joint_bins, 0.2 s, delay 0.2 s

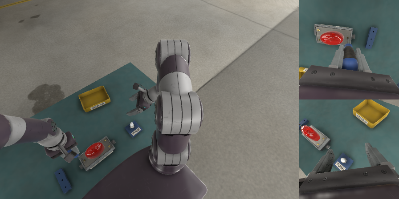R joints 41 9 61 98 82 48 16, 385 -256 179, 51 52 -68, 72 -69 1, 85. L joints -20 10 37 107 -2 29 18, 351 87 197, -4 3 -100, 7 100 3, 30. Torso joints 865. Base. Camera -4 -49 850, 43 -38 -82, -66 -75 0

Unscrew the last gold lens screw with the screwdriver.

128 128 128 128 128 128 128 231 128 128 126 131 122 124 46 57 128 128 128 128
